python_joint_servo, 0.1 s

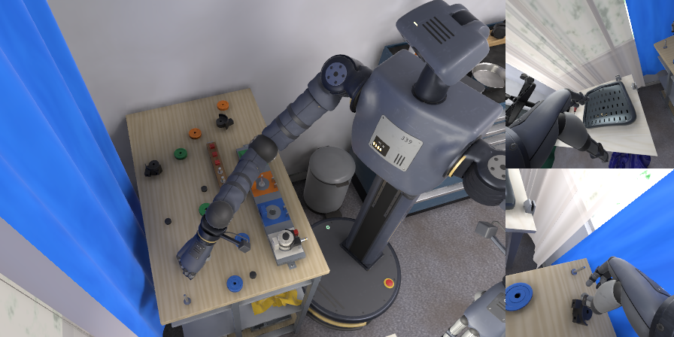R joints 39 18 -31 82 17 -74 11, 660 -181 103, 4 -16 -99, 98 22 0, 6, tips 15 32 124, 16 62 125, 6 43 73, -10 40 65, -21 39 59. L joints 79 96 -47 134 90 -83 39, 380 360 400, 0 0 -100, -100 0 0, 96, tips 15 12 123, 21 -106 124, 4 -106 125, -13 -107 122, -28 -104 102. Torso joints 845. Base. Camera 809 235 1199, -38 -43 -82, -75 66 0
right.servo_j([0.677, 0.313, -0.538, 1.428, 0.293, -1.284, 0.197])
right.gripper.move(0.006)
right.move_thumb(0.015, 0.032, 0.124)
right.move_index(0.016, 0.062, 0.125)
right.move_middle(0.006, 0.043, 0.073)
right.move_ring(-0.010, 0.040, 0.065)
right.move_little(-0.021, 0.039, 0.059)
left.servo_j([1.378, 1.675, -0.820, 2.331, 1.567, -1.456, 0.688])
left.gripper.move(0.096)
left.move_thumb(0.015, 0.012, 0.123)
left.move_index(0.021, -0.106, 0.124)
left.move_middle(0.004, -0.106, 0.125)
left.move_ring(-0.013, -0.107, 0.122)
left.move_little(-0.028, -0.104, 0.102)
torso.move(0.845)
base.move(0.000, 0.000, 0.000)

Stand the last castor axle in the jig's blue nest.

right.servo_j([0.748, 0.240, -0.492, 1.242, 0.315, -1.210, 0.235])
right.gripper.move(0.011)
right.move_thumb(0.015, 0.028, 0.124)
right.move_index(0.016, 0.066, 0.125)
right.move_middle(0.006, 0.043, 0.075)
right.move_ring(-0.010, 0.040, 0.066)
right.move_little(-0.021, 0.039, 0.060)
left.servo_j([1.378, 1.675, -0.820, 2.331, 1.568, -1.457, 0.688])
